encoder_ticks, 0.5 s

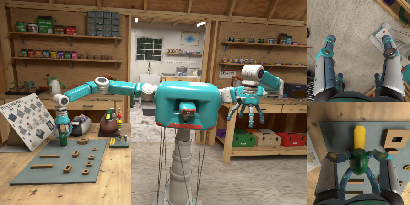R joints 56 94 -76 57 -68 76 94, 370 -731 80, 0 0 -100, 52 85 0, 47, tips 0 -30 122, 31 0 123, 0 30 122, -30 0 123. L joints 99 57 -66 81 -76 106 -42, 509 248 300, 0 0 -100, 0 -100 0, 126, tips 0 73 123, 73 0 123, 0 -73 123, -73 0 123. Torso joints 411. Base. Camera 1424 -65 569, -97 -11 -23, -13 99 4
2685,3122,1188,2691,1274,2909,3117,47,0,-30,122,31,0,123,0,30,122,-30,0,123,3178,2700,1293,2966,1185,3259,1568,126,0,73,123,73,0,123,0,-73,123,-73,0,123,411,0,0,2048

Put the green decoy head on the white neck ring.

2710,3240,1214,2755,1283,2985,3096,32,0,-17,118,9,0,114,0,10,115,-10,0,115,3178,2700,1293,2966,1185,3259,1568,126,0,73,123,73,0,123,0,-73,123,-73,0,123,411,0,0,2048
